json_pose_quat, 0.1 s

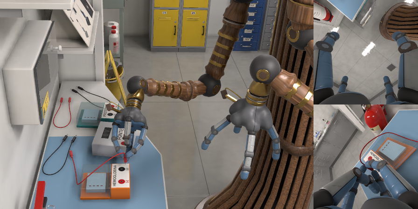R 673 161 134, 33 77 -54, -21 -50 -84, 0, tips 0 34 121, 10 1 178, 0 40 179, -11 1 178. L 372 455 317, 9 -5 -99, -31 -95 2, 195, tips 0 110 179, 110 0 179, 0 -110 179, -110 0 179. Base. Camera 927 1428 1127, -24 -82 -52, -97 26 3
{"right": {"position": [0.673, 0.161, 0.134], "rotation": [0.469, -0.861, 0.173, -0.095], "gripper": 0.000, "thumb": [0.000, 0.034, 0.121], "index": [0.010, 0.001, 0.178], "middle": [0.000, 0.040, 0.179], "ring": [-0.011, 0.001, 0.178]}, "left": {"position": [0.372, 0.455, 0.317], "rotation": [0.020, 0.986, -0.157, 0.047], "gripper": 0.195, "thumb": [0.000, 0.110, 0.179], "index": [0.110, 0.000, 0.179], "middle": [0.000, -0.110, 0.179], "ring": [-0.110, 0.000, 0.179]}, "base": [0.000, 0.000, 0.000]}

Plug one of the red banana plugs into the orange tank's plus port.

{"right": {"index": [-0.002, 0.001, 0.171], "middle": [0.000, 0.036, 0.177], "ring": [0.002, 0.002, 0.171]}}
